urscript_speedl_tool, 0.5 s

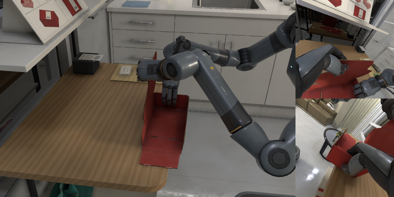R 109 673 1111, -2 99 -16, -16 -16 -97, 4, tips 16 40 121, 25 60 124, 6 61 123, -14 61 121. L 17 461 969, 12 57 81, 99 -4 -12, 0, tips 18 -45 121, 24 -58 124, 6 -59 124, -14 -61 121. Base. Camera 1487, 0 51 86, 100 -1 0

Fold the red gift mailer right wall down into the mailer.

speedl(in_tool([0.000, -0.002, -0.007, -0.33, 0.01, 0.00]), a=5) # right
rq_move(255) # right
set_thumb([0.000, -0.004, 0.003]) # right
set_index([0.000, -0.002, -0.002]) # right
set_middle([0.000, -0.003, -0.002]) # right
set_ring([0.000, -0.003, 0.000]) # right
speedl(in_tool([0.001, 0.000, 0.001, 0.00, 0.00, 0.00]), a=5) # left
rq_move(255) # left
set_thumb([0.000, 0.000, 0.000]) # left
set_index([0.000, 0.000, 0.000]) # left
set_middle([0.000, 0.000, 0.000]) # left
set_ring([0.000, 0.000, 0.000]) # left
set_base([0.000, 0.000, 0.000])
